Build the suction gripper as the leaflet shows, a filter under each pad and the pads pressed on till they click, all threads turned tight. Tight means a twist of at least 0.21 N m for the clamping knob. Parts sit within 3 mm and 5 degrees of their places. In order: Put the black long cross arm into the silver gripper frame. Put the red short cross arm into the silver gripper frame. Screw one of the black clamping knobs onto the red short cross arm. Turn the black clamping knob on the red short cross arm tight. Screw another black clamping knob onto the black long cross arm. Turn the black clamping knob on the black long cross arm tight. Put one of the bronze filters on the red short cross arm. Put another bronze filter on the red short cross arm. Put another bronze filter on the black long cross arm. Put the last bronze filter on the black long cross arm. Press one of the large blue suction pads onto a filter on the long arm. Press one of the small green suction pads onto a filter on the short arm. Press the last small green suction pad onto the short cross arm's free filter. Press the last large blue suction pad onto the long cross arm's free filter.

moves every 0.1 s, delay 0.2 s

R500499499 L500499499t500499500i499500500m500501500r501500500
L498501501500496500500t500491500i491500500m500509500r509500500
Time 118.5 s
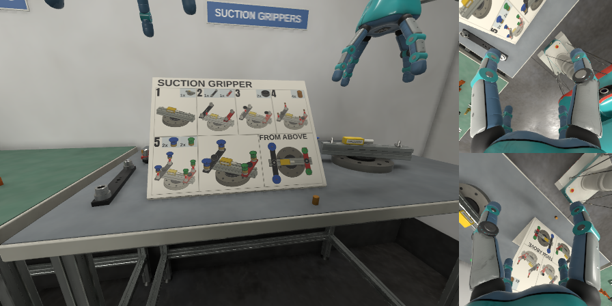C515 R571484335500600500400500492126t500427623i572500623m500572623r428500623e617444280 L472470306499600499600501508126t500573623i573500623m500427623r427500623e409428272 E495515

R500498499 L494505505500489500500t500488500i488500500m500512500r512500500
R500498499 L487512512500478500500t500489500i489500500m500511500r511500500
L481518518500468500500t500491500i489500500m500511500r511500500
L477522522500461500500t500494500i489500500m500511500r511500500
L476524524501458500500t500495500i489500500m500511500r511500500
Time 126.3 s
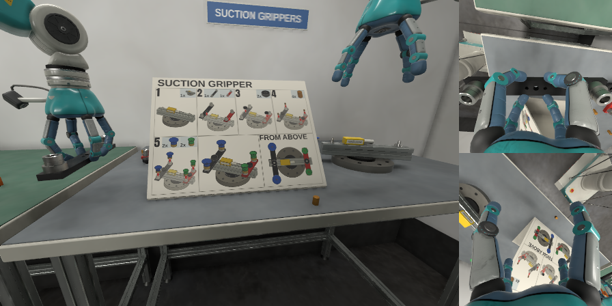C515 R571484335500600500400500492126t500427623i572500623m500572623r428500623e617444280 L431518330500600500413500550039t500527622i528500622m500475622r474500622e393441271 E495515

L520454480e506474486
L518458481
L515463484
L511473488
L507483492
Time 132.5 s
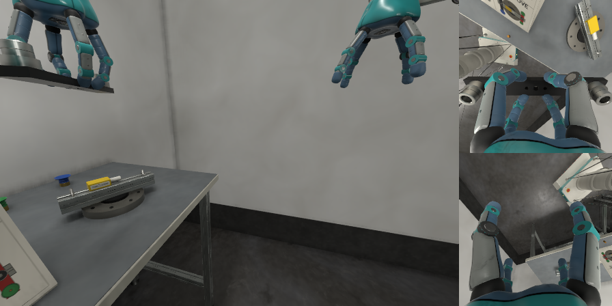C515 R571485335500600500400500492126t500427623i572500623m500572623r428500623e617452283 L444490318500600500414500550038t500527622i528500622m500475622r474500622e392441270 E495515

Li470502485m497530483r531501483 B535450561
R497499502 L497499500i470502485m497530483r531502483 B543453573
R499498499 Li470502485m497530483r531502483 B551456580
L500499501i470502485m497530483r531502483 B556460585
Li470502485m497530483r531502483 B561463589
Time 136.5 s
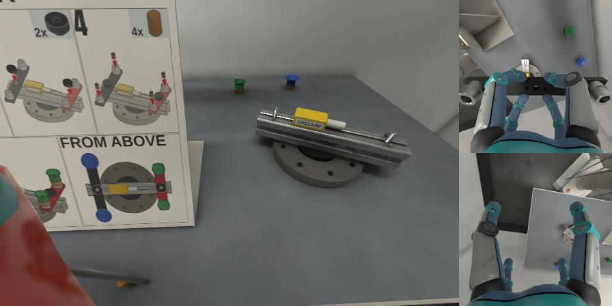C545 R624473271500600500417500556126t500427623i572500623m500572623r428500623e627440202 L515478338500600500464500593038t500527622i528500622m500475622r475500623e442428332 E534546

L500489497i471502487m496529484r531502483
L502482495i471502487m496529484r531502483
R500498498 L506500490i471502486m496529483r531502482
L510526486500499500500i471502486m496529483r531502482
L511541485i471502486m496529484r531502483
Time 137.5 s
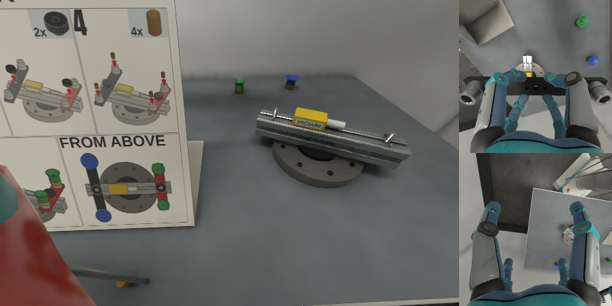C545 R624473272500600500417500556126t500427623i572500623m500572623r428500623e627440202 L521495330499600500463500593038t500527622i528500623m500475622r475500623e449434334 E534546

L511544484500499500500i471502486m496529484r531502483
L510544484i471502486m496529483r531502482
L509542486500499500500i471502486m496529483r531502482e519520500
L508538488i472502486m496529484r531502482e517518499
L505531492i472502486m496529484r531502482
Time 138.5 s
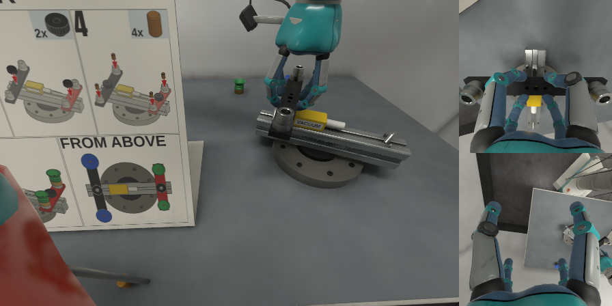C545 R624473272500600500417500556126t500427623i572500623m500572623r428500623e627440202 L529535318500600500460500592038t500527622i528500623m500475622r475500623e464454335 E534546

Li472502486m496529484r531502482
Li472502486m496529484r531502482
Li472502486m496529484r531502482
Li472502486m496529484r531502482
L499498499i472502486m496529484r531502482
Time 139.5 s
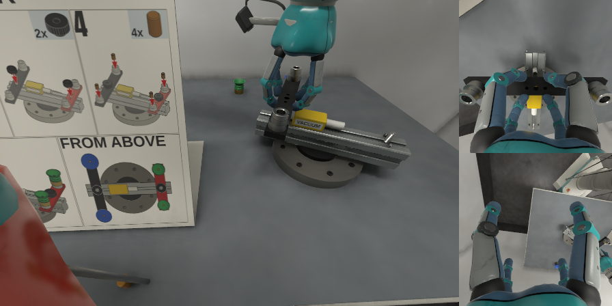C545 R624473272500600500417500556126t500427623i572500623m500572623r428500623e627440202 L526536319500600500461500592038t500527622i528500623m500475622r475500623e461454336 E534546

L498503499t499479490i472503486m496529484r531502482
L499503499i472503486m496529484r531502482
L499504499i472503486m496529484r531502482
L499504499i472503486m496529484r531502482
L499505499i472503486m496529484r531502482
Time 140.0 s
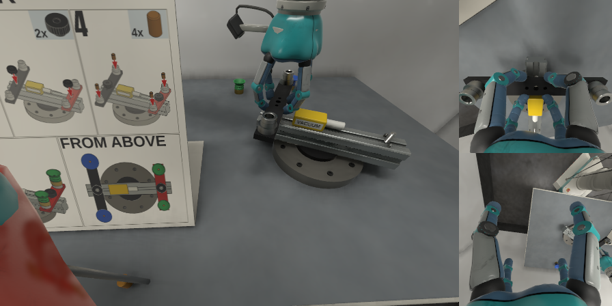C545 R624473272500600500417500556126t500427623i572500623m500572623r428500623e627440202 L525538320500600500461500592038t500527622i528500623m500475622r475500623e460455336 E534546

Li472503486m496529484r531502482
Li472503486m496529484r531502482
L500498499i472503486m496529484r531502482
Li472503486m496529484r531502482
Li472503486m496529484r531502482
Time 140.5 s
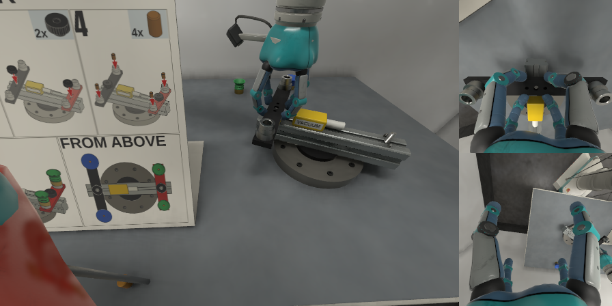C545 R624473272500600500417500556126t500427623i572500623m500572623r428500623e627440202 L524540320500600500461500592038t500527622i528500623m500475622r475500623e460457336 E534546

Li472503486m496529484r531502482
Li472503486m496529484r531503482
L500501499i472503486m496529484r531503482
L500503500i472503486m496529484r531503482
L499504500i472503486m496529484r531503482
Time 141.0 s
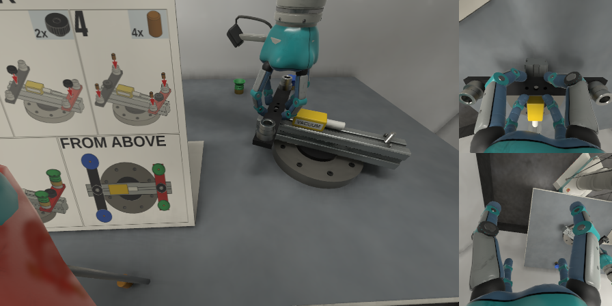C545 R624473272500600500417500556126t500427623i572500623m500572623r428500623e627440202 L525541320500600500461500592038t500527622i528500623m500475622r475500623e461457336 E534546

L499503499i472503486m496529484r531503482
L499503499i472503486m496529484r531503482
L500502499i472503486m496529484r531503482
Li472503486m496529484r531503482
Li472503487m496529484r531503482
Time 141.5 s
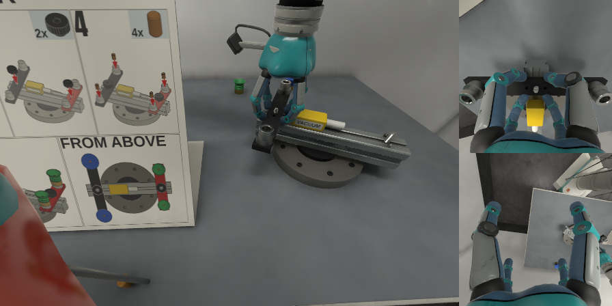C545 R624473272500600500417500556126t500427623i572500623m500572623r428500623e627440202 L524543320500600500461500592038t500527622i528500622m500475622r475500623e461459336 E534546

Li472503487m496529484r531503482
Li472503487m496529484r531503482
L499500499t500488495i484502494m498517493r519502492
Lt500499500i498500500m500502500r502500500
Lt500501500i501500500m500499500r499500500
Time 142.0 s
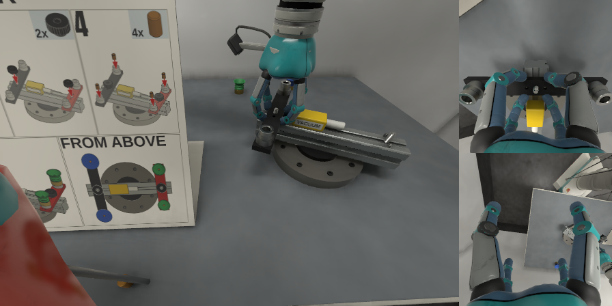C545 R624473272500600500417500556126t500427623i572500623m500572623r428500623e627440202 L525543320500600500461500592039t500527622i528500622m500475622r475500623e461459336 E534546

Lt500502500i502500500m500498500r498500500
Lt500503500i503500500m500497500r497500500
Lt500507500i507500500m500492500r491500500
Lt500508500i509500500m500490500r489500500
Li509500500m500489500r489500500
Lt500502500i504500500m500490500r491500500
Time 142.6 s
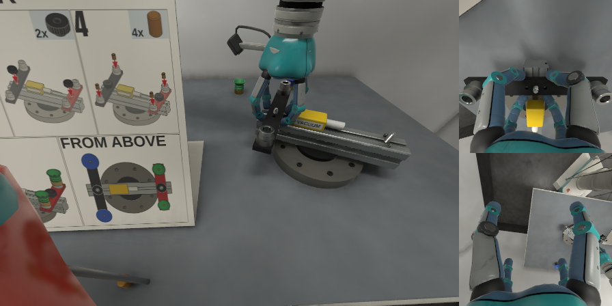C545 R624473271500600500417500556126t500427623i572500623m500572623r428500623e627440202 L525543320500600500461500592050t500533623i532500622m500470623r469500623e461459336 E534546

Lm500497500r498500500
L500499499i499500500m500501500r501500500
Lr503500500
hold
hold
L497487501500501500500
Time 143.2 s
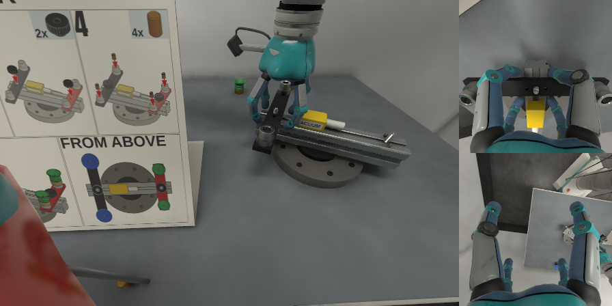C545 R624473272500600500417500556126t500427623i572500623m500572623r428500623e627440202 L525544320500600500461500592061t500537623i538500623m500462623r462500623e461459336 E534546

L492476504500503500500t500503500i502500500m500498500r497500500
L480477513500507499500
L466486522500510500500
L457495528500513500500
L455500530501514500500e456494502
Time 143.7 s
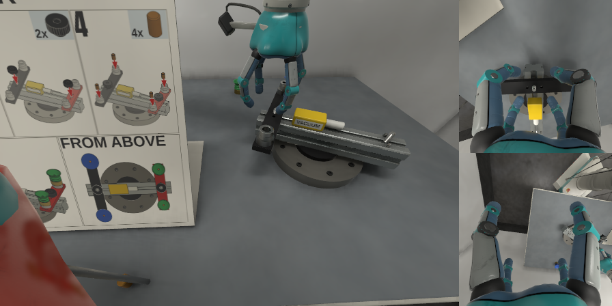C545 R624473271500600500417500556126t500427623i572500623m500572623r428500623e627440202 L517536325500600500470500595065t500539623i539500623m500461623r461500623e451454338 E534546

L455502530501514500500
L455502530500514500500i501500501
L454503529500514501500
L453502527500514501500
L452502523500513500500
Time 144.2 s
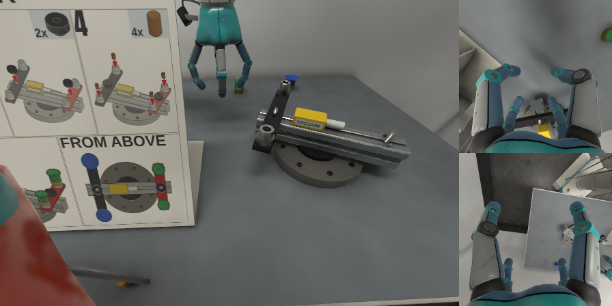C545 R624473272500600500417500556126t500427623i572500623m500572623r428500623e627440202 L493538342500600500496500600065t500540623i540500623m500461623r460500623e427452338 E534546

L451501520501513500500
L449502515501512500500e462494485
L448502511500511500500
L447502507500511501500
L446502503500510501500
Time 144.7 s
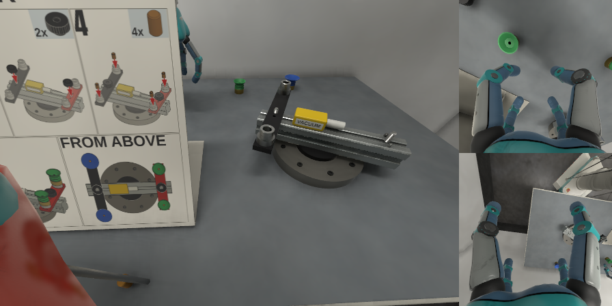C545 R624473271500600500417500556126t500427623i572500623m500572623r428500623e627440202 L469539351501600500517500599066t500540623i540500623m500461623r460500623e410451332 E534546

L446501499500509500500
L446501497500508500500
L447501496500508500500
L446501496500508500500
L446501497501508500500
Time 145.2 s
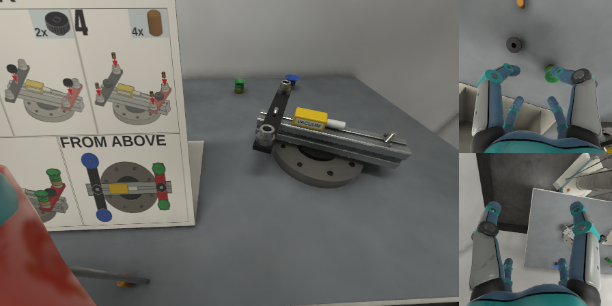C545 R624473271500600500417500556126t500427623i572500623m500572623r428500623e627440202 L437541352500600500535500594066t500540623i540500623m500461623r460500623e387447317 E534546

L445502496501508501500
L446502496500508501500
L446501497500508500500
L446501497500508500500
L446502496500509500500
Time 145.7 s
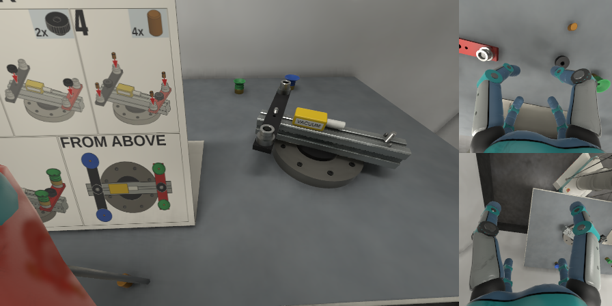C545 R624473271500600500417500556126t500427623i572500623m500572623r428500623e627440202 L411542351500600500547500588066t500540623i540500623m500461623r460500623e378444306 E534546

L446502496500509500500
L447501496500508500500e493499487
L448502497500508501500
L453504497500508501500
L466511497500505501500
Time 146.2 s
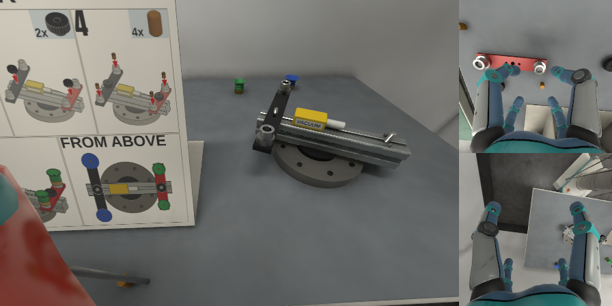C545 R624473272500600500417500556126t500427623i572500623m500572623r428500623e627440202 L380544349500600500561500579066t500540623i540500623m500461623r460500623e373442295 E534546

L482515498500503500500
L494511500
L498503500
L500499499
hold
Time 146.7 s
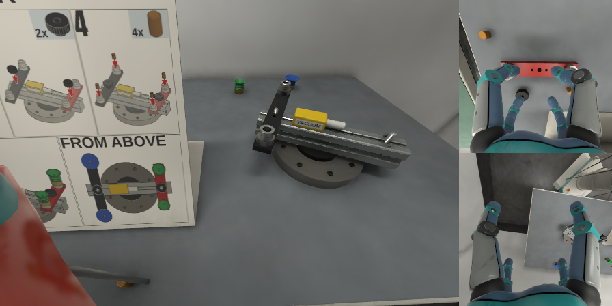C545 R624473271500600500417500556126t500427623i572500623m500572623r428500623e627440202 L370549349500600500565500576066t500540623i540500623m500461623r460500623e374443298 E534546

hold
hold
hold
hold
L501500500
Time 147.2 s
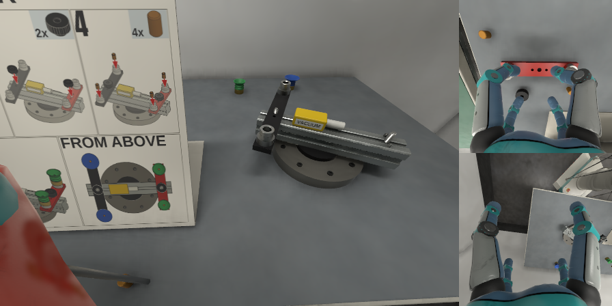C545 R624473271500600500417500556126t500427623i572500623m500572623r428500623e627440202 L370549349500600500565500576066t500540623i540500623m500461623r460500623e374443298 E534546

hold
hold
hold
L502507503
L504517506
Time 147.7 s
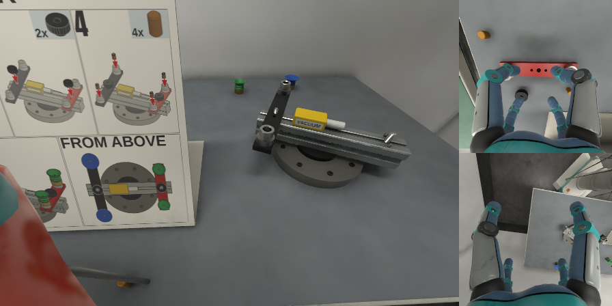C545 R624473271500600500417500556126t500427623i572500623m500572623r428500623e627440202 L370549349500600500565500576066t500540623i540500623m500461623r460500623e374443298 E534546

L504522507
L503522505501501500500
L501517502
L500512500
L499506500
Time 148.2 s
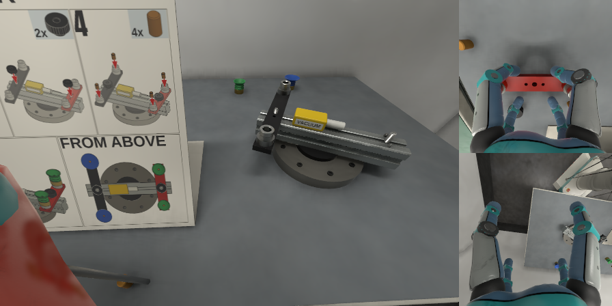C545 R624473272500600500417500556126t500427623i572500623m500572623r428500623e627440202 L372560351500600500566500575066t500540623i540500623m500461623r460500623e378448307 E534546

hold
Lt500492501i491500500m500508501r508500501
Lt500489501i488500500m500511501r511500501
Lt500488500i488500500m500511501
L500503500500500500500t500494500i488500500m500512500r512500500
